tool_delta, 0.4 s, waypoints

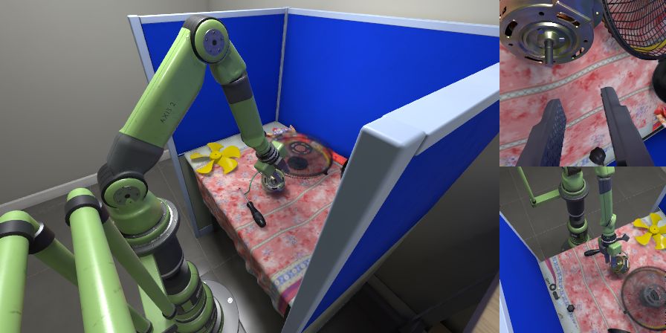R 123 523 558, 47 86 21, 61 -48 63, 33. Camera 646, 0 65 76, 100 0 0

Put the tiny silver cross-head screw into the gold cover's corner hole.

R469491514512515442496
